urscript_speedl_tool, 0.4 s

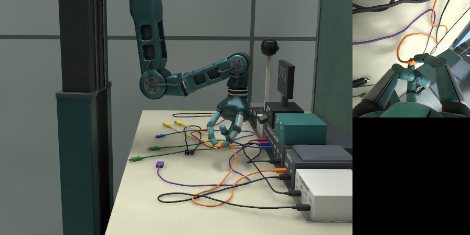R 133 406 1391, -35 75 -56, -40 -66 -64, 25, tips 0 30 106, 13 8 151, -15 8 151. Base. Camera 480, 0 23 97, 100 -1 0

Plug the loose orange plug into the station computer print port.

speedl(in_tool([0.047, -0.058, -0.053, -0.02, 0.77, -0.90]), a=5)
rq_move(238)
set_thumb([0.000, 0.000, 0.000])
set_index([0.000, 0.000, 0.000])
set_middle([0.000, 0.000, 0.000])
set_base([0.000, 0.000, 0.000])
